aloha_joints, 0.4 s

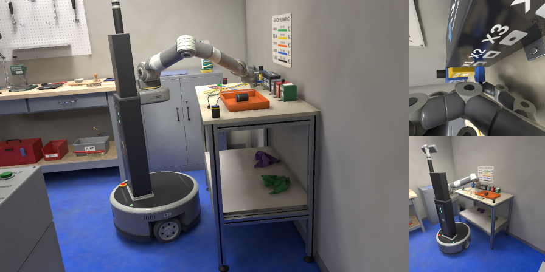R joints 72 66 68 103 14 13 79, 762 -87 915, 74 52 -43, -30 -31 -90, 0, tips 0 0 163, 30 -52 60, 0 19 174, -30 -53 59. Torso joints 661. Base. Camera -406 -2128 1274, 33 89 -30, 93 -37 -8
[1.254, 1.159, 1.187, 1.801, 0.251, 0.228, 1.377, 0.00, 0.000, 0.000, 0.163, 0.030, -0.052, 0.060, 0.000, 0.019, 0.174, -0.030, -0.053, 0.059, 0.661, 0.000, 0.000, 0.000]

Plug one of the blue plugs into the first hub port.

[1.233, 1.160, 1.174, 1.767, 0.248, 0.248, 1.375, 0.00, 0.000, 0.001, 0.163, 0.030, -0.051, 0.058, 0.000, 0.015, 0.173, -0.030, -0.052, 0.057, 0.661, 0.000, 0.000, 0.001]
